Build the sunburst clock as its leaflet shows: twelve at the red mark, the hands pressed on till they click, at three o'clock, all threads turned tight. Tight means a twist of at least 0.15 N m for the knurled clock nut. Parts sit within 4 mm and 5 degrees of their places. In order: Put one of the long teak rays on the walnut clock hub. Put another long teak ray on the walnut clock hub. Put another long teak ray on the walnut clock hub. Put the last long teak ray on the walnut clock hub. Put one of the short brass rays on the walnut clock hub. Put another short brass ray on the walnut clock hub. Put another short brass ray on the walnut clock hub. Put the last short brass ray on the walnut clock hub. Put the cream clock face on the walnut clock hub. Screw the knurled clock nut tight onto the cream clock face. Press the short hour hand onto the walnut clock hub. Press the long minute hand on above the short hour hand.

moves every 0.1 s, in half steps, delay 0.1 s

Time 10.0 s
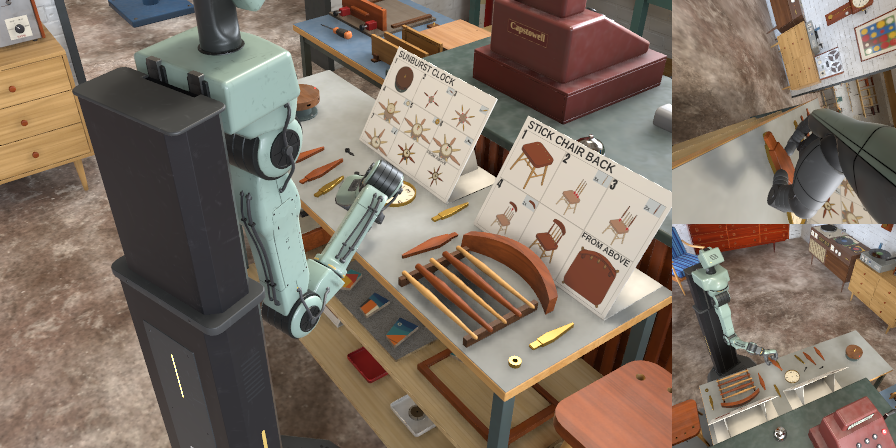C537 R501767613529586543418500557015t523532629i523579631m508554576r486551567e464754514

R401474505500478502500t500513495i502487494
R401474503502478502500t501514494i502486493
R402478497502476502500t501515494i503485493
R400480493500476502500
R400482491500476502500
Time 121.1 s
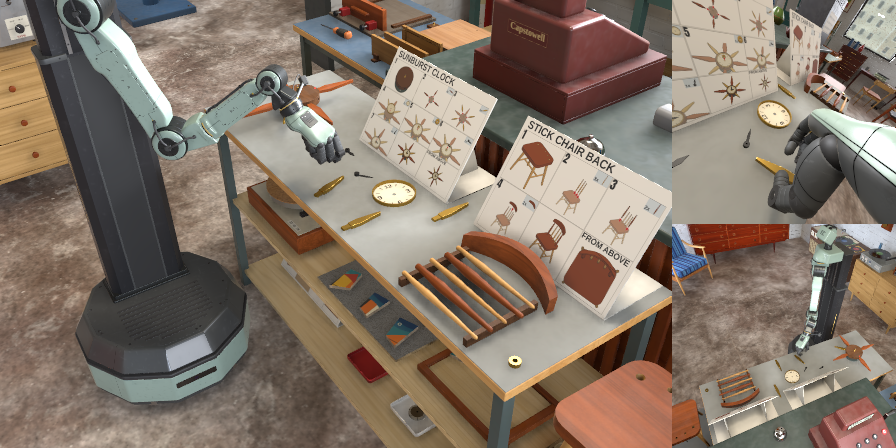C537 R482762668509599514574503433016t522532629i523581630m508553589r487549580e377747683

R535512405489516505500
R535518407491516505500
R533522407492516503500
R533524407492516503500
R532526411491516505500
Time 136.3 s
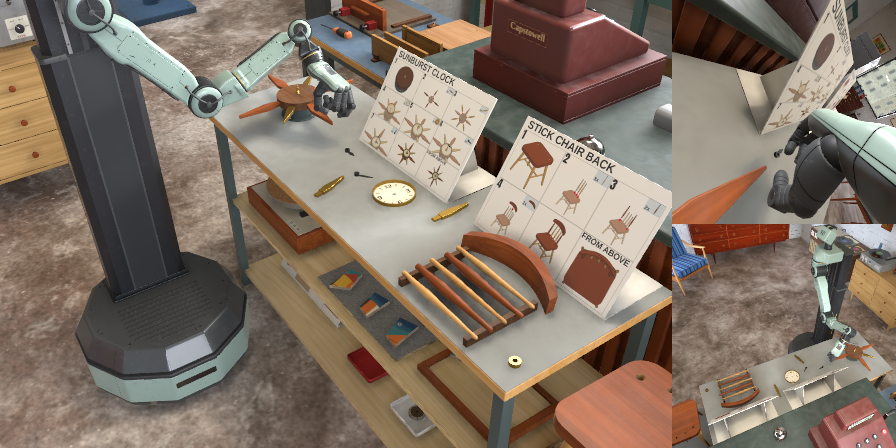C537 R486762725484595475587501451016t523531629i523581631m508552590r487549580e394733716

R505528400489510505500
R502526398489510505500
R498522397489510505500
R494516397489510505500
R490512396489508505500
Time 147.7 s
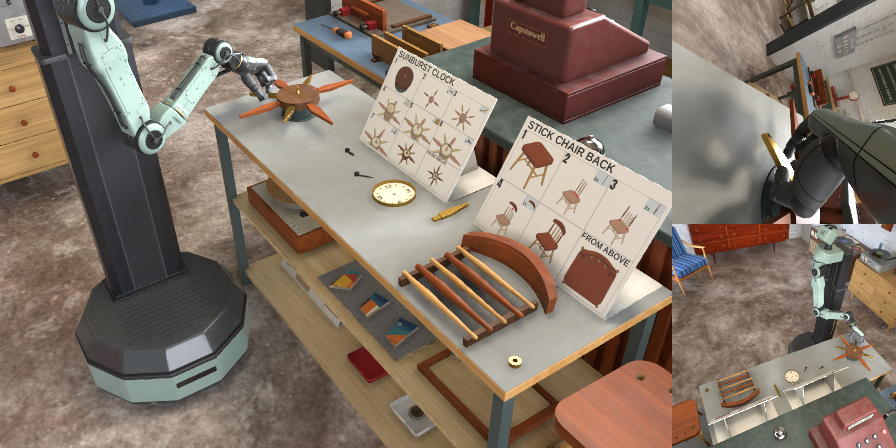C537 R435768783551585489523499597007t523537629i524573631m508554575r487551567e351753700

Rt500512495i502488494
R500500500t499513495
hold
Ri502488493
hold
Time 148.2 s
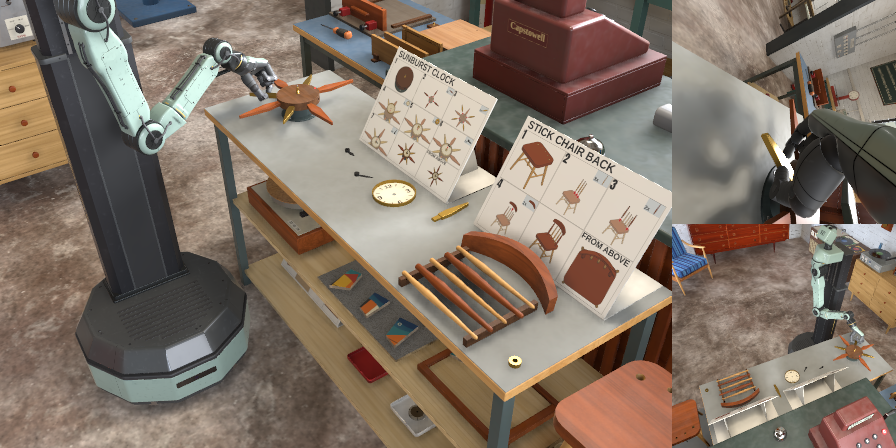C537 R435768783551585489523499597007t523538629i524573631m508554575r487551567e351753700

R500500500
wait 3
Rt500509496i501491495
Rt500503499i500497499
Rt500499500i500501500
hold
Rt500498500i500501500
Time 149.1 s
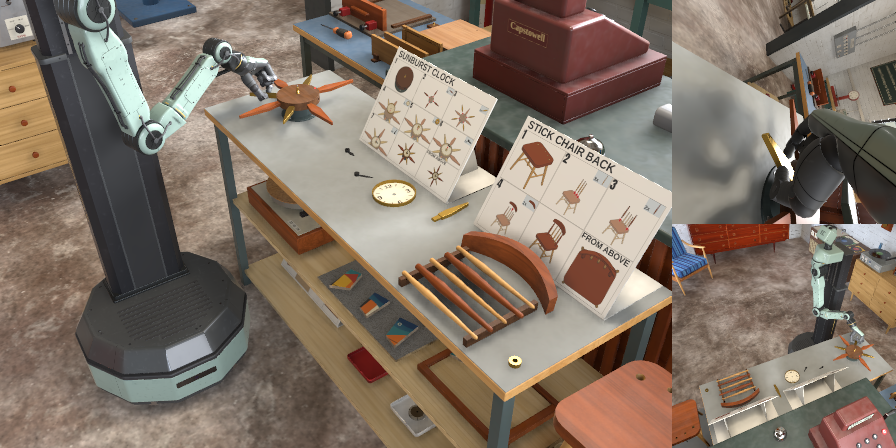C537 R435768783551585489523499597007t523537629i524573631m508554575r487551567e351753700

Ri500501500
Rt500496500i500504500
Rt500494500i500507500m500499505r500498504
Rt499496500i499506500m500499507r500497507
Rm500500507r500498509
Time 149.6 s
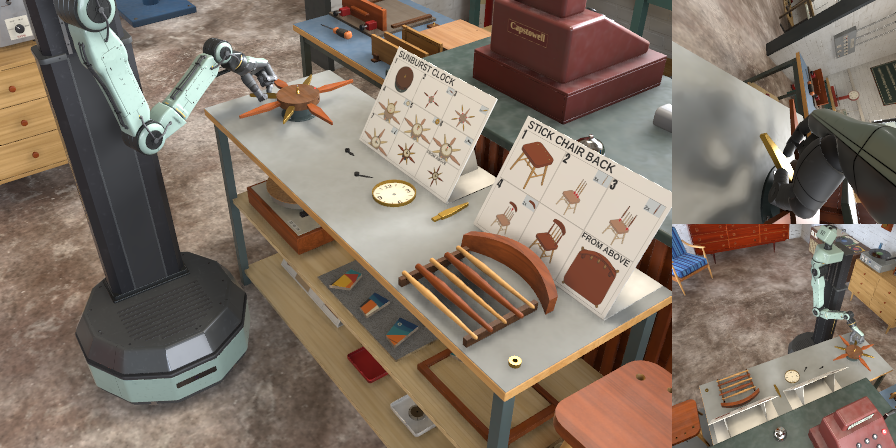C537 R435768783551585489523499597016t523532629i524579631m508553578r487550569e351753700

Ri499501499m500500507r500499507
Rm500500507r500500505
Rm500499506r500500503
Rr500500502
hold
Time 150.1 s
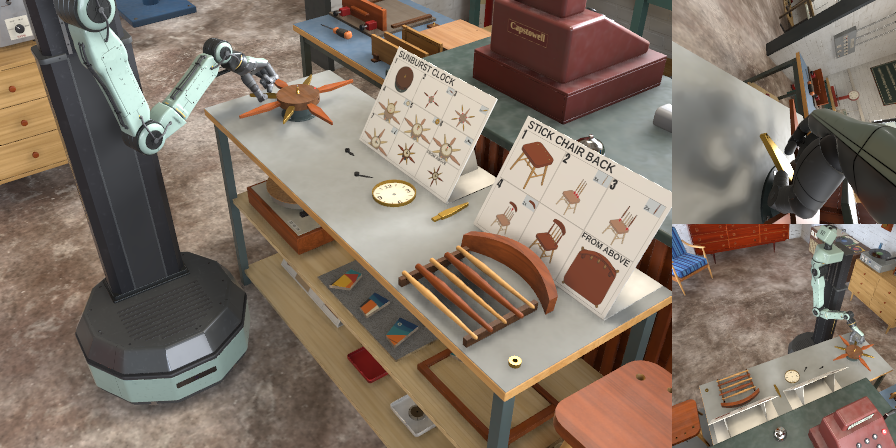C537 R435768783551585489523499597017t522531629i523581630m508552589r487549579e351753700

R500494500
R504472498
R511450495500498500500
R532444484500488502500
R556448470500478502500
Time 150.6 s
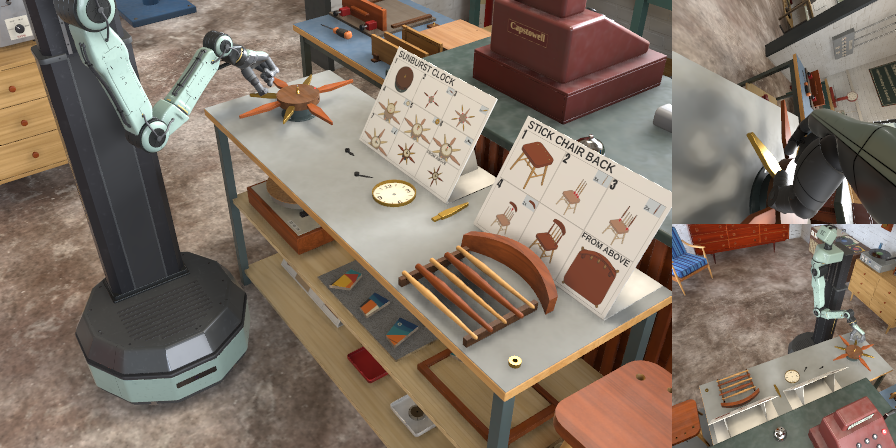C537 R438759781551585491519499598017t522531629i523581630m508552589r487548579e355752703

R571450462500472500500
R569454464500472500500
R547468475500482500500
R524482487500490500500
hold
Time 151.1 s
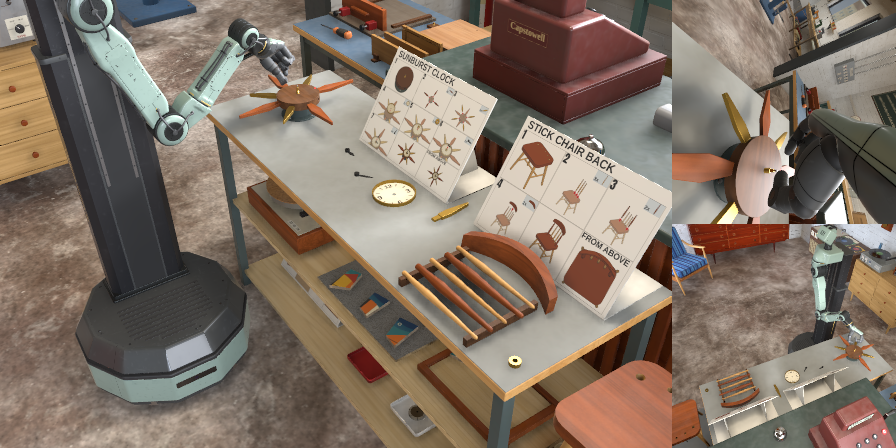C537 R452749774552585502499498600017t522531629i523581630m508552589r487548579e369748705

hold
R500500500
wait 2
B504500500
B510500500
B516500500
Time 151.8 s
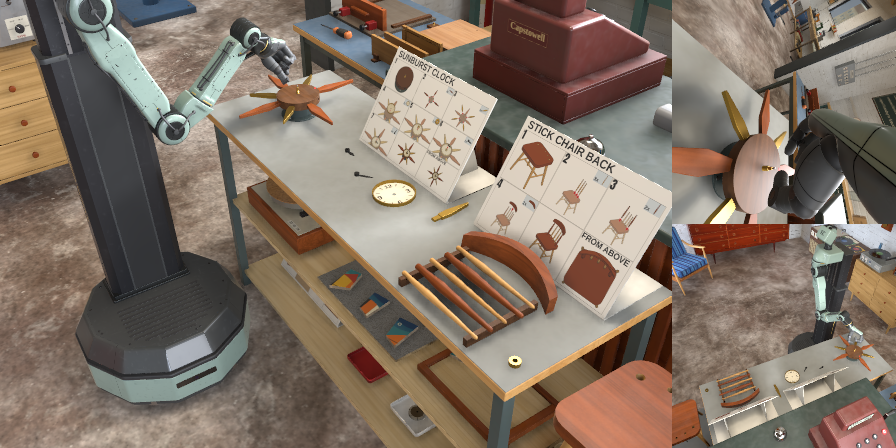C537 R453749774552585502499499600017t522531629i523581630m508552589r487548579e369748705

B522500499
B528500499
B534500499
B540500499
B545500499
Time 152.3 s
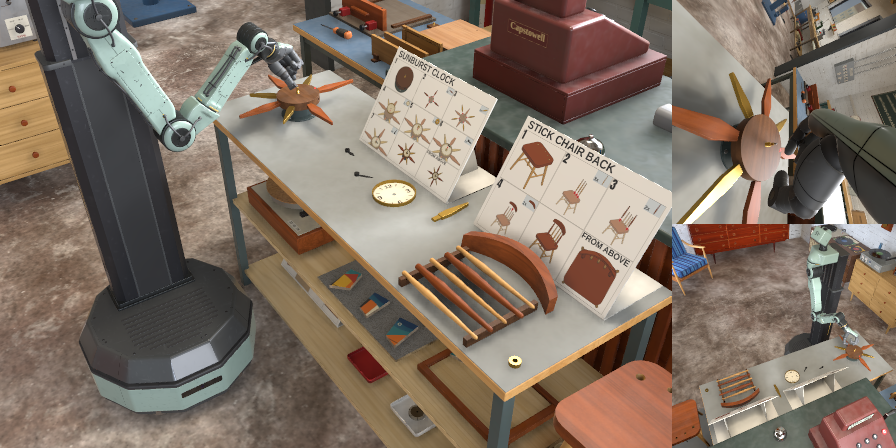C537 R460749762552585502499499600017t522531629i523581630m508552589r487548579e376748694

B549500499
B553500499
B556500499
B559500499
B561500498
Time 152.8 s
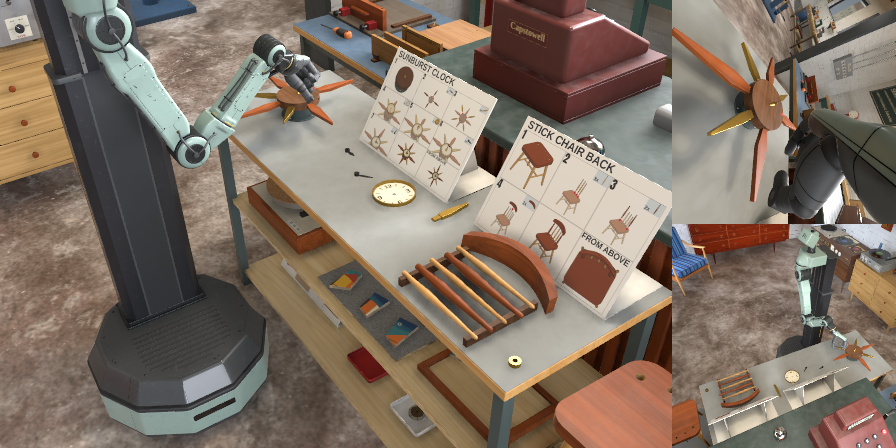C537 R476749735552585502499499600017t522531629i523581630m508552589r487548579e393748664

B563500498
B564500498
B565500498
B564500498
B563500499
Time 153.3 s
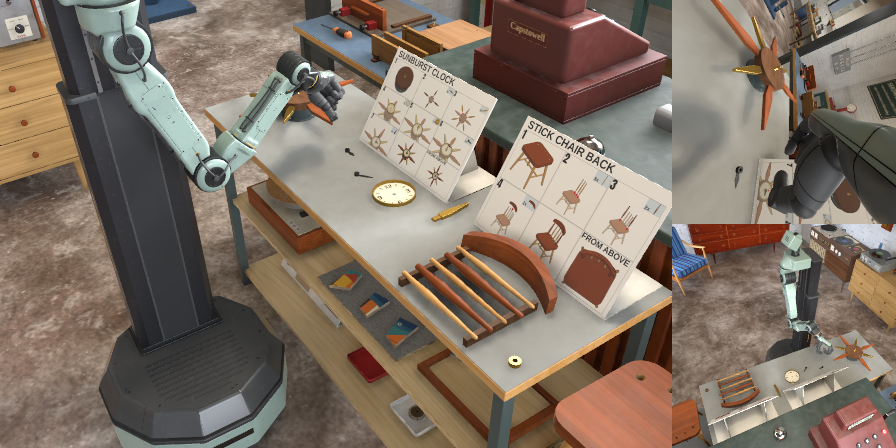C537 R494749703552585501500499600017t522531629i523581630m508552589r487548579e411748633

B561500499
B559500498
B556500498
B553500499
B549500499
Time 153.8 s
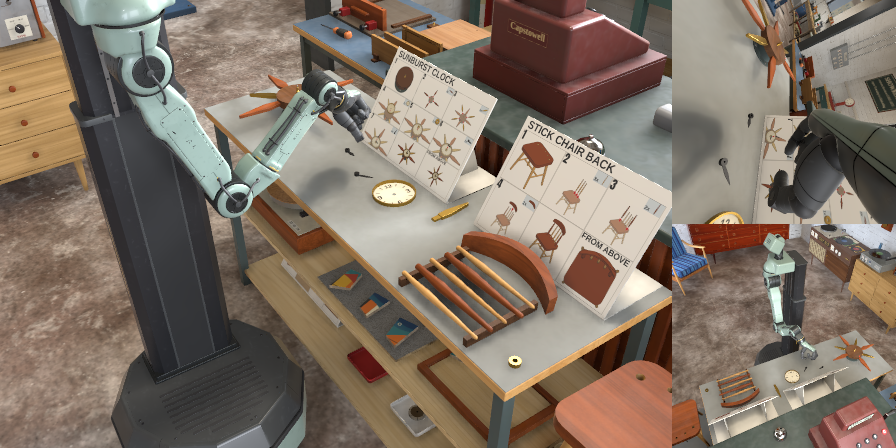C537 R509749677552585501500498600017t522531629i523581630m508552589r487548579e424748610

B544500499
B539500499
B534500499
B528500499
B522500499
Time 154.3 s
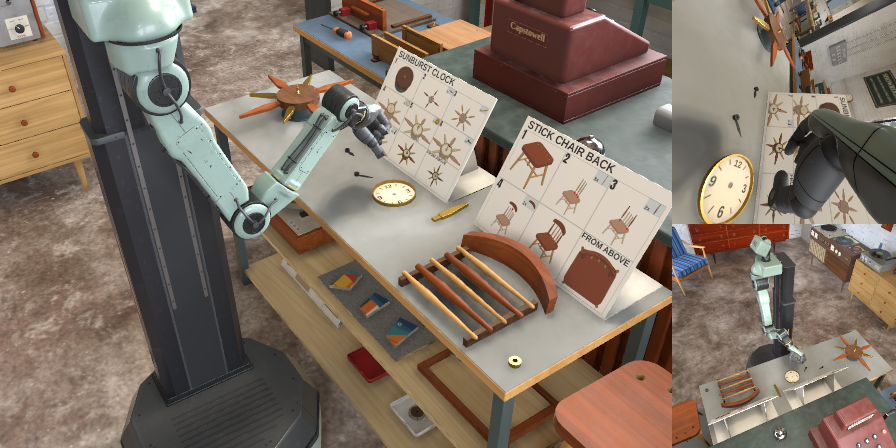C537 R521749656552586501501498600017t522531629i523581630m508552589r487548579e436748590

B516500500
B510500500
hold
hold
hold
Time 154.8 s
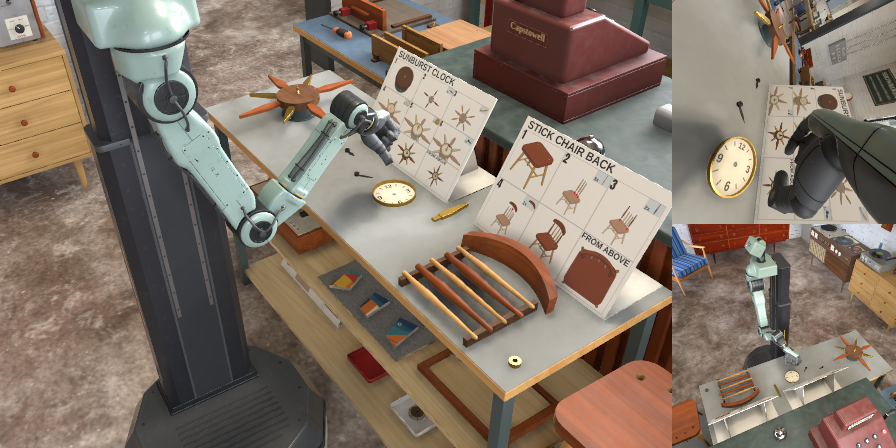C537 R525749649552586501501498600017t522531629i523581630m508552589r487548579e440748583

hold
hold
R532518482500486500500
R564536465500474500500
R579544457500470500500
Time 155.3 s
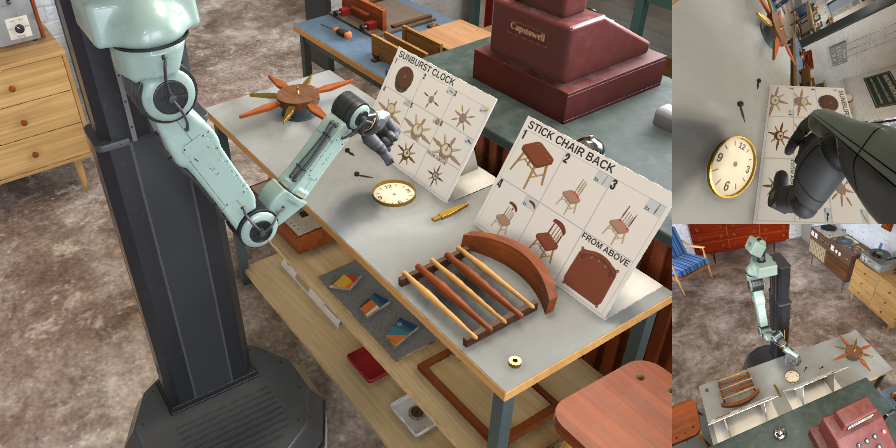C537 R527750648552585503497499600017t522531629i523581630m508552589r487548579e441748582

R580544455500468502500
R577542457502468502500
R575540458502470500500
R571538462500472498500
R567536463500474500500
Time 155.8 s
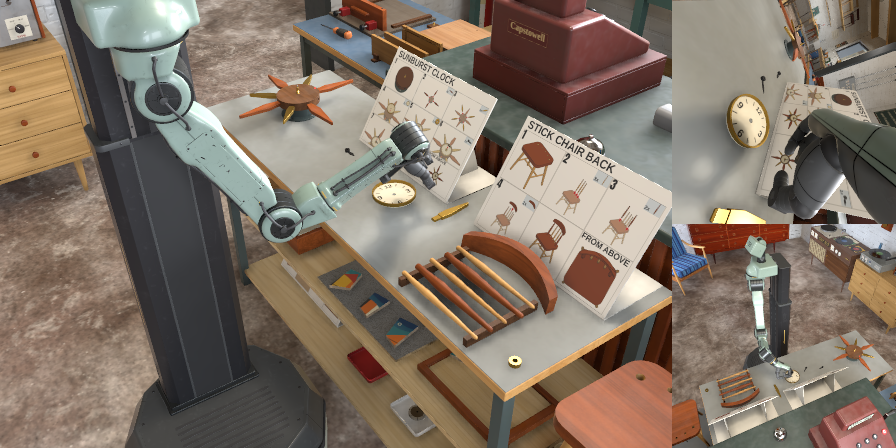C537 R551763637547586520465498594017t522531629i523581630m508552589r487548579e462739578

R560532467500476500500
R554528470498478500500
R541522477498484500500
R524512487500492500500
R508504497
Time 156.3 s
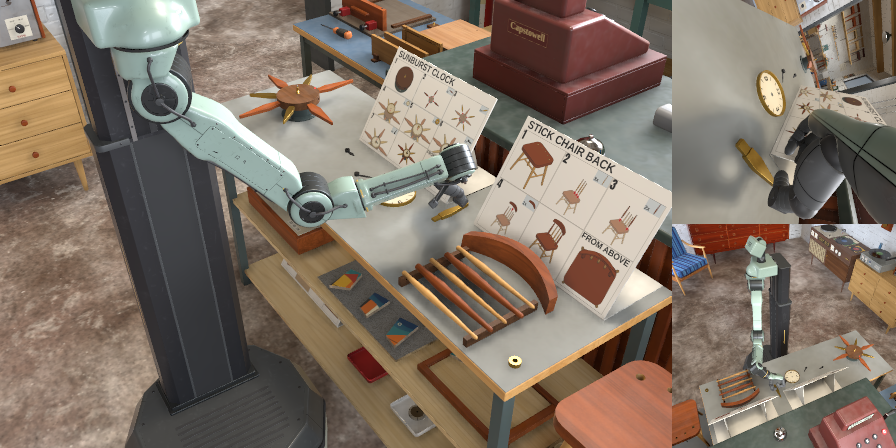C537 R564771630543586528447498585017t522531629i523581630m508552589r487548579e476729576

hold
hold
hold
hold
hold
R496518498
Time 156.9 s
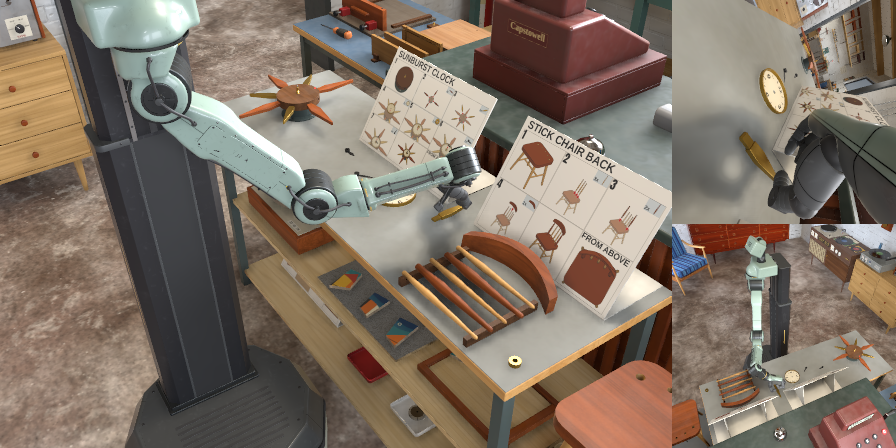C537 R565771629542586529447498585017t522531629i523581630m508552589r487548579e477728576

R493534495498498498500
R494538497
R496532500
R498526500
R498522498
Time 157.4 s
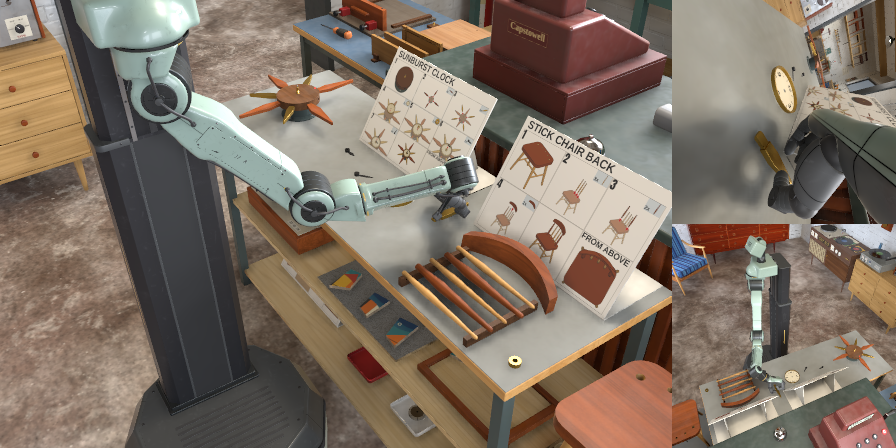C537 R564780629543586529446499584017t522531629i523581630m508552589r487548579e475729575

R498512498
hold
Rt501500500
Rt501503500i501497501
Rt501505500i501496501
hold
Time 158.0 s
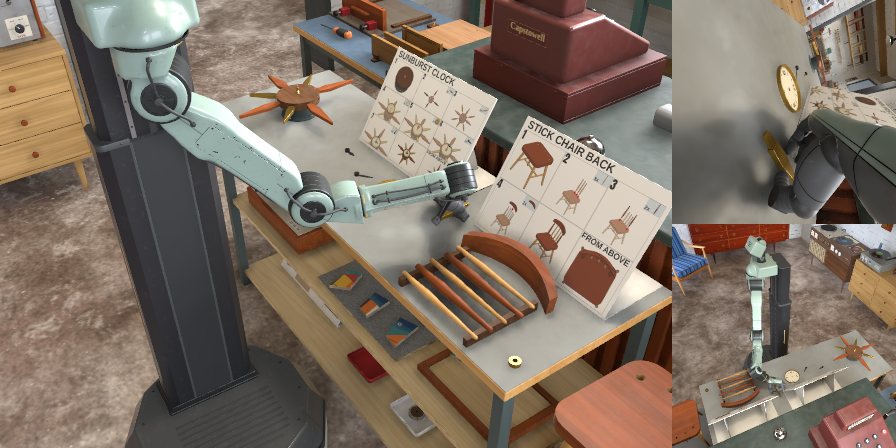C537 R564781629543586529446499584016t522532629i523581630m508552589r487548579e475729575

Rt500503500i500495500
Ri501495500
Rt500501500i501495500
Rt500502500i501495500
Rt500502500i500495500
